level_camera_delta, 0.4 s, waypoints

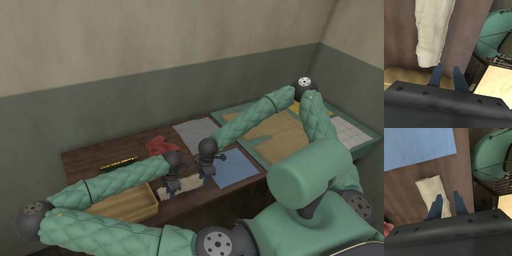R 129 999 875, 0 100 0, 49 0 -87, 27. L -26 998 781, 0 100 0, 48 0 -88, 27. Camera 1073, 5 62 79, 100 -7 0

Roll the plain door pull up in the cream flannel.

R492505516500500501510 L493505518500500500510
